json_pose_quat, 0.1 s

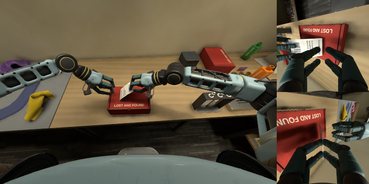R 437 26 170, 19 77 -60, 3 61 79, 0, tips 18 -5 129, 19 5 130, -19 5 130, -19 -5 129. L 431 143 151, 1 -57 -82, -1 82 -57, 12, tips 19 14 131, 19 -14 131, -19 -14 131, -19 13 131. Base. Head -1 56. Camera 124 0 585, 56 -1 -83, -1 -100 0
{"right": {"position": [0.437, 0.026, 0.170], "rotation": [0.079, 0.055, 0.894, 0.438], "gripper": 0.000, "thumb": [0.018, -0.005, 0.129], "index": [0.019, 0.005, 0.130], "middle": [-0.019, 0.005, 0.130], "ring": [-0.019, -0.005, 0.129]}, "left": {"position": [0.431, 0.143, 0.151], "rotation": [0.001, -0.007, 0.954, -0.299], "gripper": 0.012, "thumb": [0.019, 0.014, 0.131], "index": [0.019, -0.014, 0.131], "middle": [-0.019, -0.014, 0.131], "ring": [-0.019, 0.013, 0.131]}, "base": [0.000, 0.000, 0.000], "head": [-0.014, 0.980]}

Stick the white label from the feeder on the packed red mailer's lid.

{"right": {"position": [0.438, 0.015, 0.144], "rotation": [0.077, 0.053, 0.897, 0.432], "thumb": [0.018, 0.020, 0.113], "index": [0.019, -0.035, 0.094], "middle": [-0.019, -0.034, 0.094], "ring": [-0.019, 0.032, 0.097]}, "left": {"position": [0.437, 0.099, 0.122], "rotation": [0.004, -0.009, 0.954, -0.300], "ring": [-0.019, 0.014, 0.131]}}
